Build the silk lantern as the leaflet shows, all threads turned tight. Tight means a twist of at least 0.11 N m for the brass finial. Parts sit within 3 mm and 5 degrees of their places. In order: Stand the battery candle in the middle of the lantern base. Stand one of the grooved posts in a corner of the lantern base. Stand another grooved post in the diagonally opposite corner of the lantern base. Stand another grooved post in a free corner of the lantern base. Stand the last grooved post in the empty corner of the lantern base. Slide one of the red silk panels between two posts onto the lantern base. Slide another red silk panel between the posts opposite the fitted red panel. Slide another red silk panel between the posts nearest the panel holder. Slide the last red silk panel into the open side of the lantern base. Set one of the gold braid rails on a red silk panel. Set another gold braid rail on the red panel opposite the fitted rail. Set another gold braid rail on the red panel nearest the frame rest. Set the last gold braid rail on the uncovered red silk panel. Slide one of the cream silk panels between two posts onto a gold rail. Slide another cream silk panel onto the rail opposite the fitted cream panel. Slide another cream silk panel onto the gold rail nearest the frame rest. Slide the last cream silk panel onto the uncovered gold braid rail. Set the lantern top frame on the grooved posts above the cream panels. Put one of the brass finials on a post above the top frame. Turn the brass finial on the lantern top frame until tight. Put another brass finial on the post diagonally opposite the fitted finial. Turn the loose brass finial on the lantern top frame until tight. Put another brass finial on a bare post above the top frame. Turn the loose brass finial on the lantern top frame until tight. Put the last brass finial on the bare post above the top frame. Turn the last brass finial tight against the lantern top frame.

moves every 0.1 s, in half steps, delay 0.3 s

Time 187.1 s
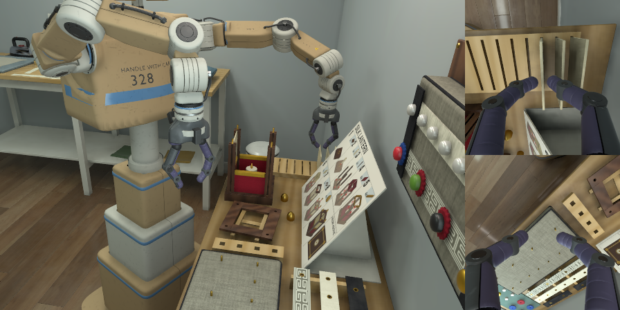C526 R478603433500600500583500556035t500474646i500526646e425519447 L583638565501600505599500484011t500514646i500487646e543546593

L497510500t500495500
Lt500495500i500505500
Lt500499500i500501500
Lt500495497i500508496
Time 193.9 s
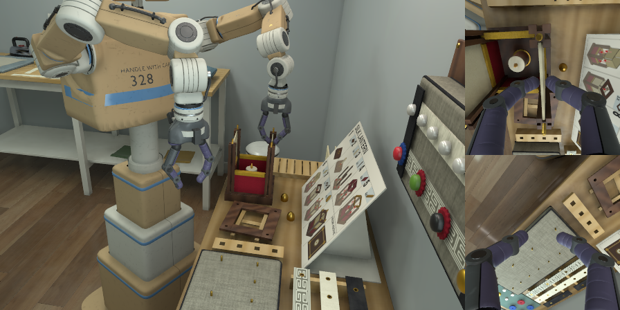C526 R477603433500600500583500556035t500474646i500526646e425519448 L533617526498600504599502487010t500514646i500487646e531524573

L497474503
L502454504e489472504
L521456510e491474508
L544478516500502500500i500499501e501492508
L579502528e511510509
L608518540500502497500e522532511
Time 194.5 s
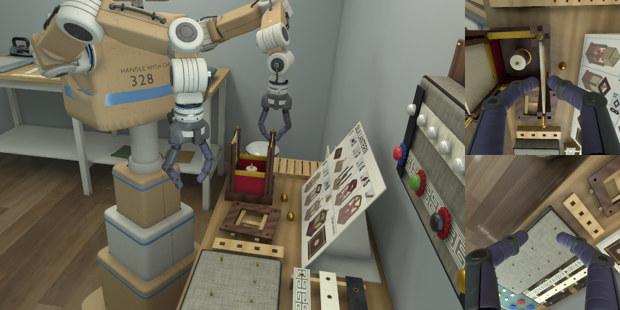C526 R477603433500600500583500556035t500474646i500526646e425519448 L534612526498600504599502487010t500514646i500487646e530520575

L623530553e528548513
L618532562e526552512
L612532575e524550515
L607534584500502497500e521550513
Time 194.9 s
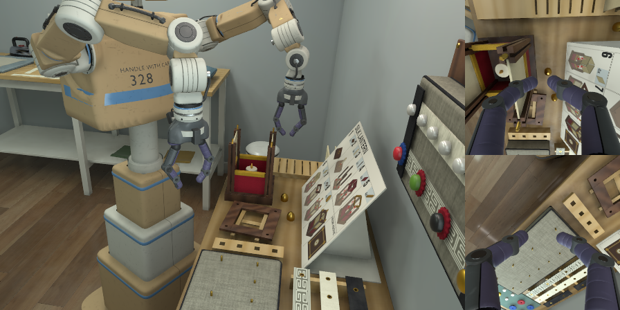C526 R477603433500600500583500556035t500474646i500526646e425519447 L552613532499600504599502485012t500514646i500486647e534524578

L599534593501502496500e521558515
L588536594
L572548585501502496500
L552558565e508568494
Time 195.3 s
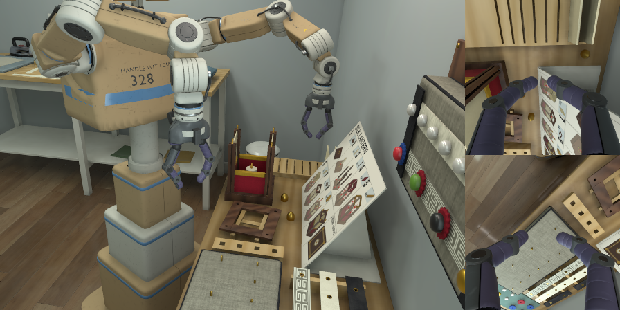C526 R478603433500600500583500556035t500474646i500526646e425519447 L575620547499600504599502485012t500514646i500486647e539534583

L526558538e502568486
L505550515e497558482
L496530502
hold
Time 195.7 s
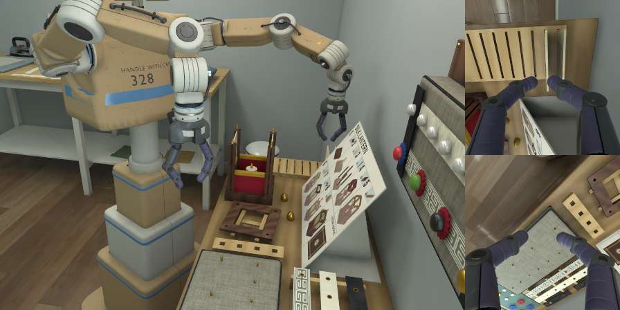C526 R478603433500600500583500556035t500474646i500526646e425519447 L590631563500600505599501484012t500514646i500486647e541547584

hold
hold
hold
hold
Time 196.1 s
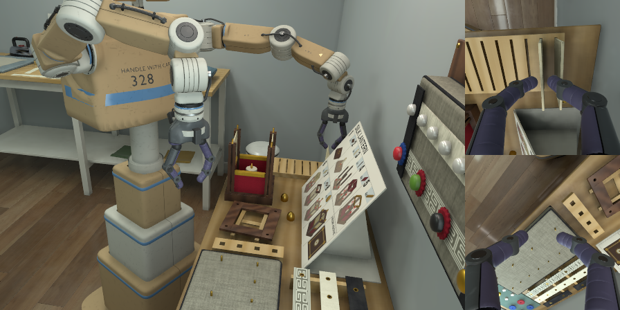C526 R478603433500600500583500556035t500474646i500526646e425519448 L591637564501600505599500484012t500514646i500486647e541550583

L490496499
L489494501
hold
hold
hold
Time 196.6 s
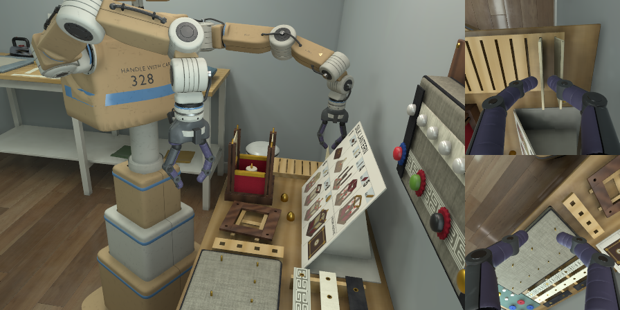C526 R478603433500600500583500556035t500474646i500526646e425519448 L590637563501600505599500483012t500514646i500486647e541550583

L493504502
L493512502
L493518502
L493520502t500494500i500506500
L493516502
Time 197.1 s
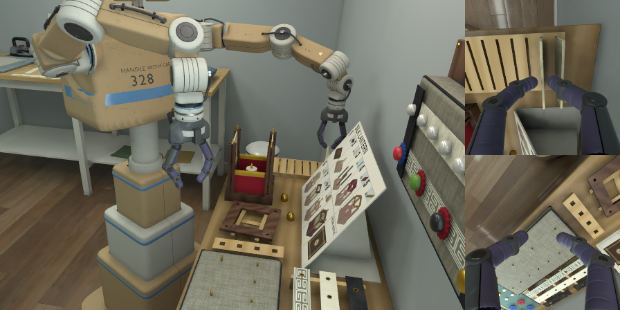C526 R478603433500600500583500556035t500474646i500526646e425519448 L590638563501600505599500484012t500514646i500486647e541551583

L493510502t500494500i500506500
Lt500494499i500506499
Lt500495497i500508496
Lt500491495i500515492
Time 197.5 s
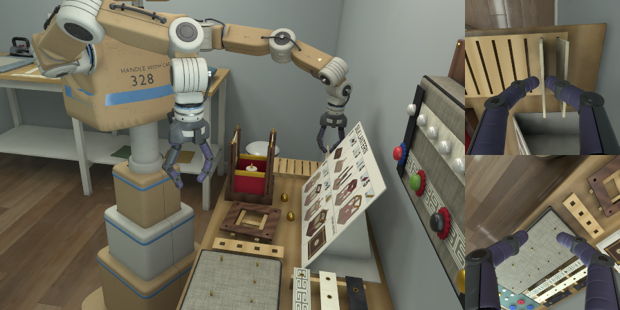C526 R478603433500600500583500556035t500474646i500526646e425519448 L590642563501600505599500484003t500509646i500490647e540554582

Lt500488493i500520489
hold
Li500518491
L493478502500502500500
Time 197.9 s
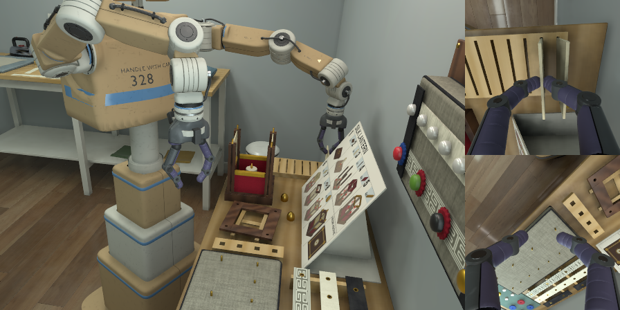C526 R478603433500600500583500556035t500474646i500526646e425519448 L590642563501600505599500484000t500508646i500492646e540554582

L493448502500504500500
L492414501500514500500
L486382498500532500500
L472370489500544500500
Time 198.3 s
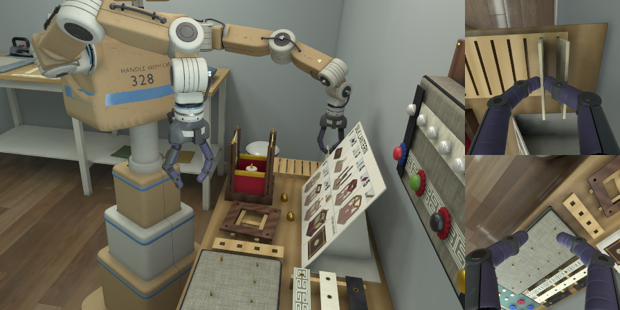C526 R478603433500600500583500556035t500474646i500526646e425519448 L590640563501600505598500483000t500507645i500492646e541551583

L454374477500548500500
L433386461502550501500
L415400448502550501500
L406416441502550501500e468430491
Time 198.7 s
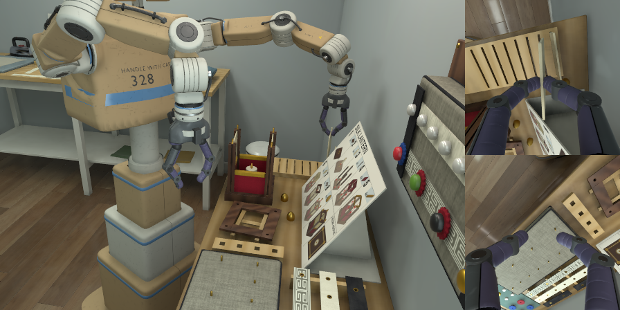C526 R478603433500600500583500556035t500474646i500526646e425519448 L588617561503600504592499460000t500507645i500492646e540532589

L398428434502550501500e464436480
L394440430502550501500e459440471
L388446425500550503500e457448464
L389454426500548503500e458460456
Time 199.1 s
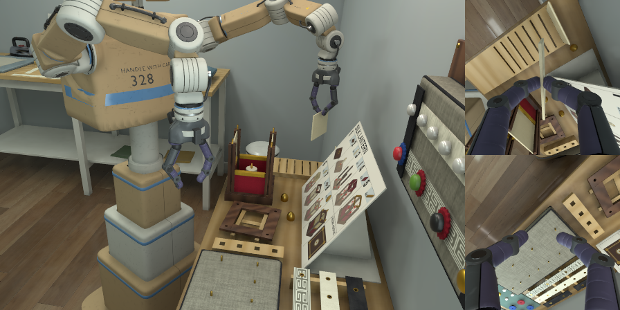C526 R478603433500600500583500556035t500474646i500526646e425519448 L572598551505600503572499431000t500507645i500492646e534517590

L391460425500550503500e458470451
L389464424500550503500e455474445
L388470425499548502500
L391478428499548502500
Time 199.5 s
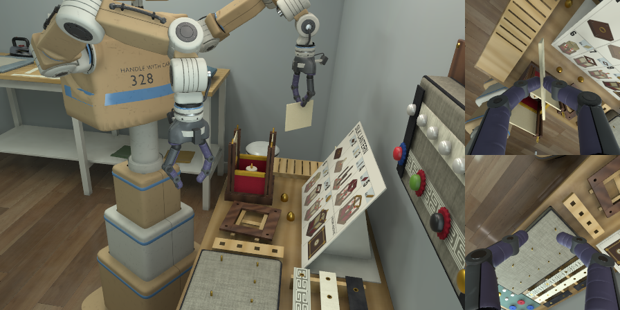C526 R477603433500600500583500556035t500474646i500526646e425519448 L550587535505600502543500410000t500507645i500492646e525507583

L398490431500546503500
L416506444499538502500
L440528462499530502500
L467542483499522502500
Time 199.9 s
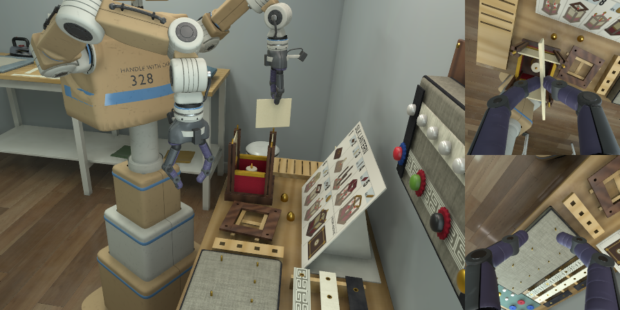C526 R477603433500600500583500556035t500474646i500526646e425519448 L527582519506600501509500400000t500507645i500492646e515503572

L487546494499514502500
L497534503499508502500
L500516503
hold
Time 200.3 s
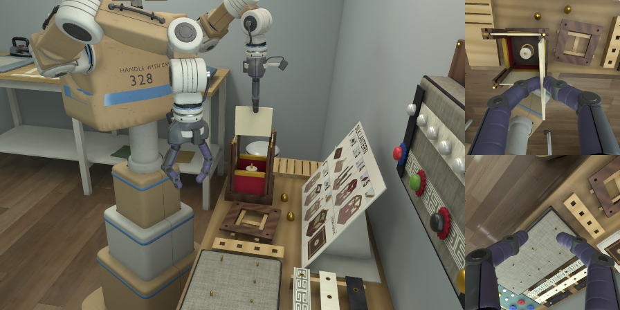C526 R477603432500600500583500556035t500474646i500526646e425519448 L517589512505600500489500401000t500507645i500492646e514506567

hold
hold
hold
hold
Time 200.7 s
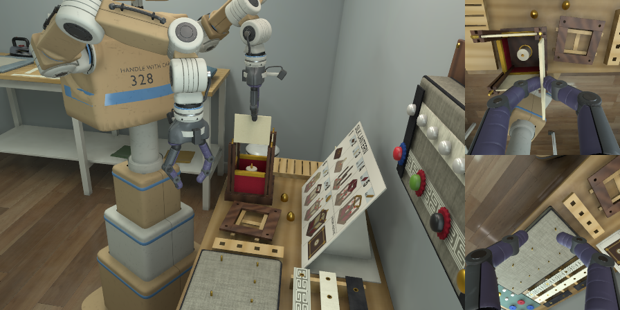C526 R477603433500600500583500556035t500474646i500526646e425519448 L517592512505600499487500401000t500507645i500492646e515507566

L503498505
L505498507
hold
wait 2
L497500503501500498500
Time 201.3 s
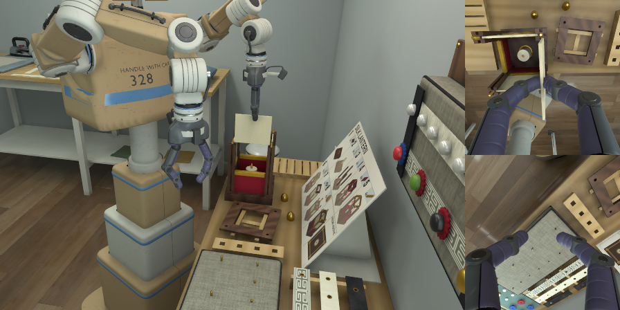C526 R477603433500600500583500556035t500474646i500526646e425519448 L517592512505600499487500401000t500507645i500492646e516507567

L496504502504500498500
L497506500506500500500
L499506502
L497506503
L499506504500500500500
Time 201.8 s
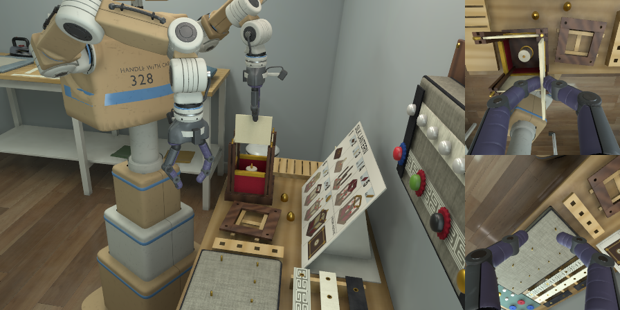C526 R477603433500600500583500556035t500474646i500526646e425519448 L517593512505600501487502401000t500507645i500492646e514508565

L499506504
L499508504
L497506503
hold
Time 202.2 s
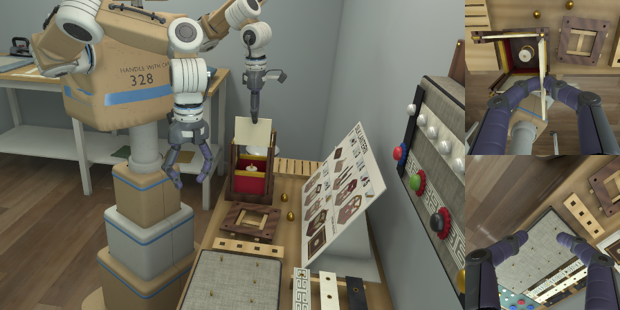C526 R477603433500600500583500556035t500474646i500526646e425519448 L517595512505600502487503401000t500507645i500492646e515509564

hold
hold
L499524504
L500554503
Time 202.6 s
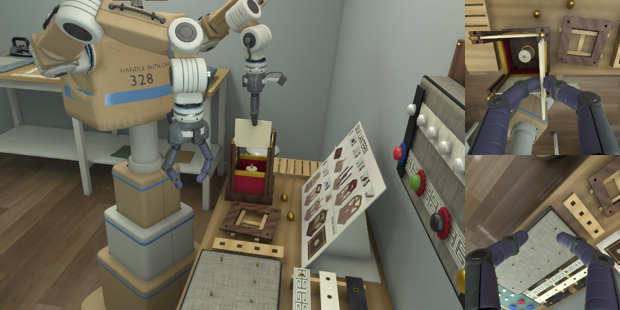C526 R477603432500600500583500556035t500474646i500526646e425519448 L517596512505600502487503401000t500507645i500492646e515510564

L500578503
L500582503
L497570503
L497546503t500491496i500514493
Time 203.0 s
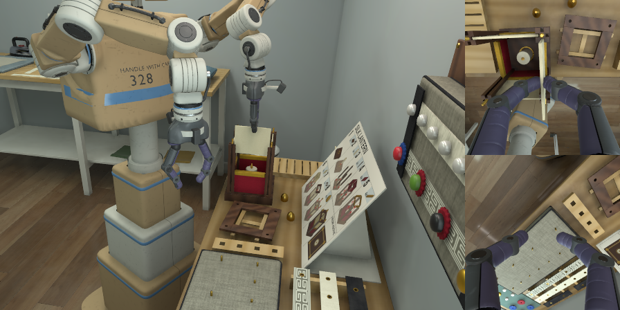C526 R477603433500600500583500556035t500474646i500526646e425519448 L517606512505600503487503401000t500507645i500492646e518515562

L499522504t500497499i500505498
L499506504t500501500i500499500
L499498504500500500500t500503500i500497500
Lt500504500i500496500
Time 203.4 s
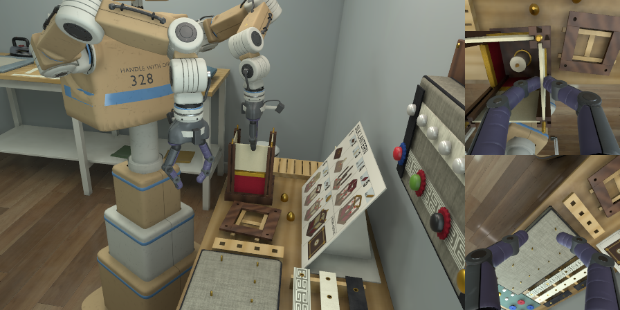C526 R477603432500600500583500556035t500474646i500526646e425519447 L517617512505600503487503401000t500508646i500492646e520522559

hold
hold
Lt500502500
Li500499500
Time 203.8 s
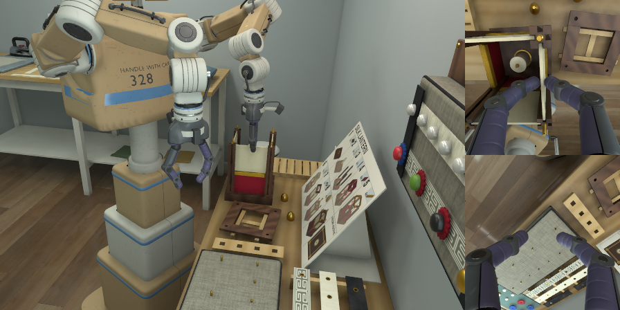C526 R477603432500600500583500556035t500474646i500526646e425519448 L517617512505600503487503401007t500512646i500488647e520522559

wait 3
L499466502
L502434504
L511422512e486452522
L526436522
L556466540
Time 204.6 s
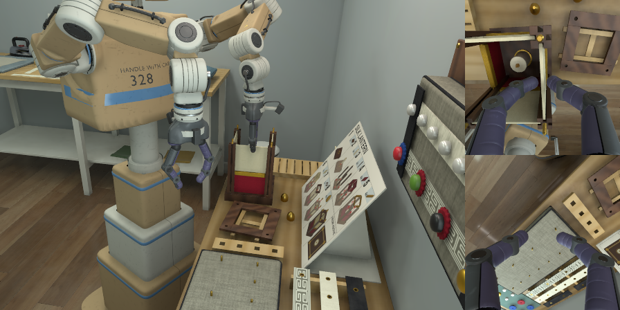C526 R477603432500600500583500556035t500474646i500526646e425519448 L517613512505600503487503401010t500513646i500487647e519518561

L582500555500498500500
L600526567499490502500
L608538574497476500500e561540558
L612542578493452499500e563550565
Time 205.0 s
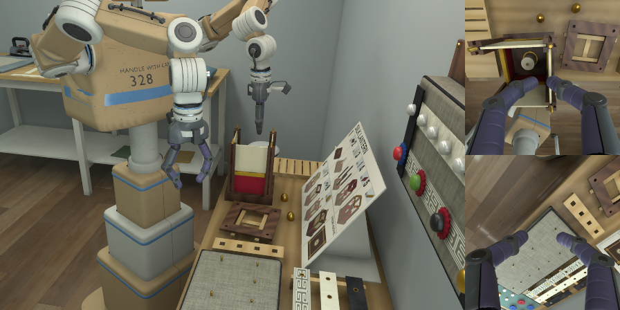C526 R477603432500600500583500556035t500474646i500526646e425519448 L526603517505600502487503401010t500513646i500487647e522513569

L609542575491432498500
L608540574490420497500
L609540572490418494500e538558557
L611540574491418492500e532560546
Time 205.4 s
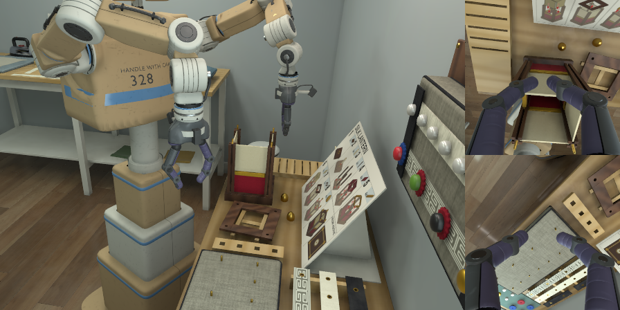C526 R478603433500600500583500556035t500474646i500526646e425519447 L549611532504600500511500401010t500513646i500487647e534522583

L608540574492418491500
L608540571493418489500
L607540568495420488500
L590542558496430489500
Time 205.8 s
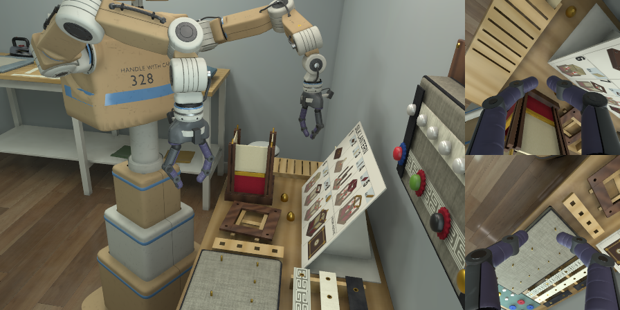C526 R478603433500600500583500556035t500474646i500526646e425519447 L572620547508600497564492423010t500514646i500487647e541532595

L569544546498440490500
L540544527499456492500
L518540507498474493500
L501524498
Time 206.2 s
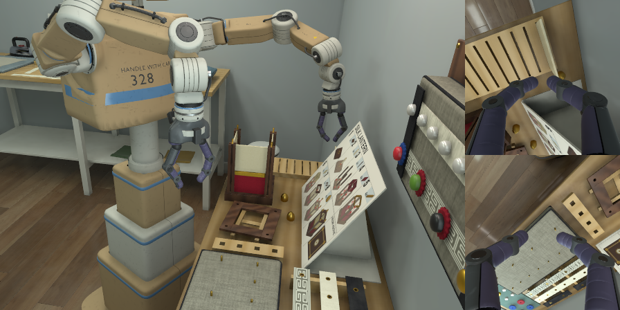C526 R478603433500600500583500556035t500474646i500526646e425519447 L593630561515599500594486468010t500514646i500487647e543543594

L494506498500498497500
hold
hold
hold
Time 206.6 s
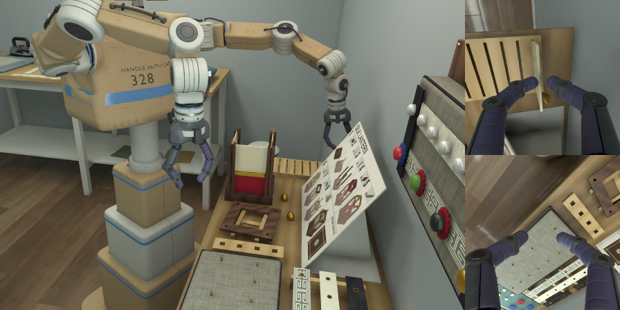C526 R478603433500600500583500556035t500474646i500526646e425519447 L598637563518598502597483484010t500514646i500487647e543548592

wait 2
L493494496
hold
L493496499
hold
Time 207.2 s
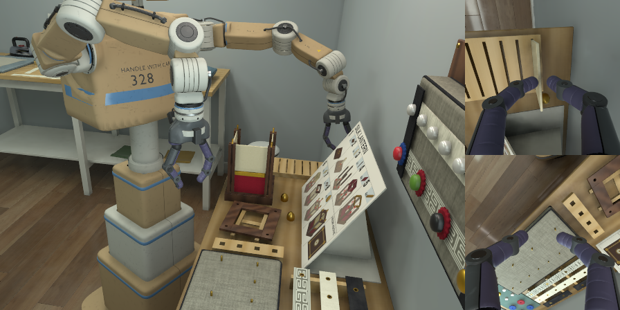C526 R478603433500600500583500556035t500474646i500526646e425519447 L597637563518598502597482484010t500514646i500487647e543548592

hold
L494502500
L496510502499498502500
L496516502
L495518503t500496500i500505500
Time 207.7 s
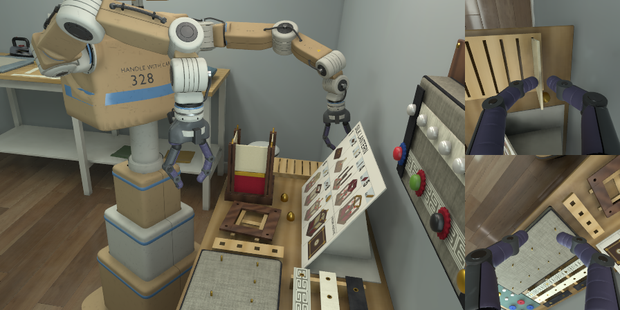C526 R478603433500600500583500556035t500474646i500526646e425519447 L597637562518598502597482484010t500514646i500487647e543548592

L494514500
L494510500t500496500i500505500
Lt500496500i500505500
Lt500499500i500503499
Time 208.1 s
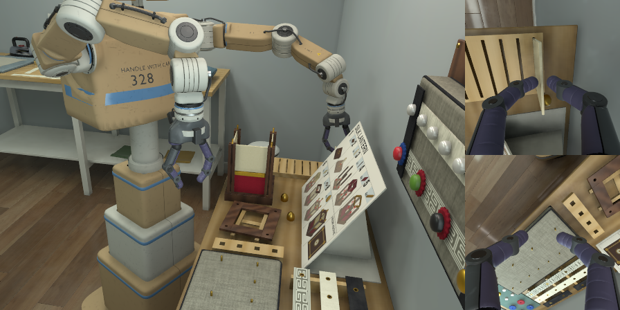C526 R478603433500600500583500556035t500474646i500526646e425519447 L597641562517598502597483485007t500512646i500489647e543551591

Lt500494497i500510495
Lt500489494i500516491
Lt500487494i500518491
hold
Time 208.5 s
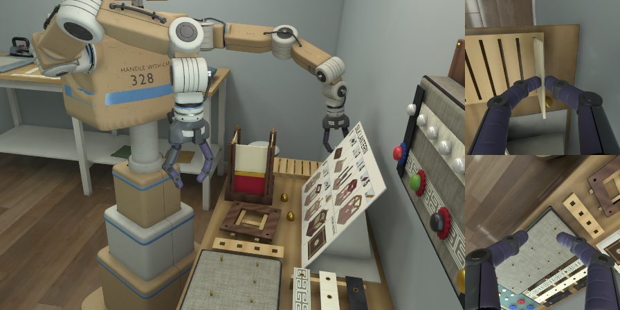C526 R478603433500600500583500556035t500474646i500526646e425519447 L597642562518598502597483485002t500510646i500492647e543551590

L495496503
hold
hold
L496496502
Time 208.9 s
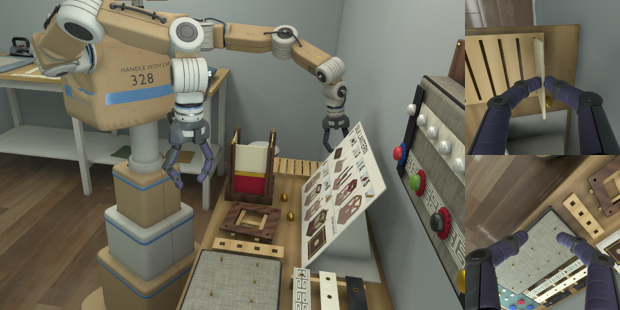C526 R478603433500600500583500556035t500474646i500526646e425519447 L597642562518598502597483485000t500508645i500493646e543551591

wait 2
L496466502500504500500
L493432502502512501500
L477404502502536504500
L458396503503560505500
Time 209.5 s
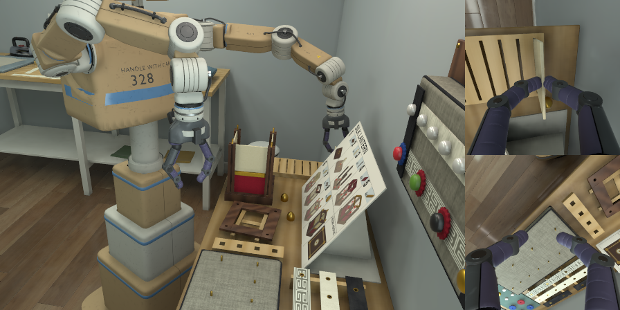C526 R478603433500600500583500556035t500474646i500526646e425519447 L597640563517598502597483484000t500508645i500493646e543550591

L428402501503578508500
L401420499505582510500
L382430494506586508500
L379436488509586508500
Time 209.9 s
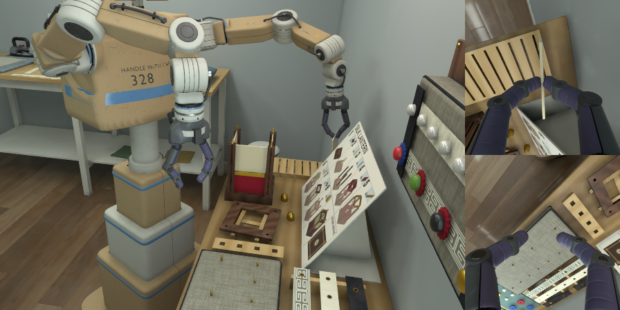C526 R478603433500600500583500556035t500474646i500526646e425519447 L590621562514599497585486449000t500508645i500493646e542535601

L378438483509586508500
L379438475510584506500e478446495
L381438470512584505500e474440475
L378436461510582503500e469438463
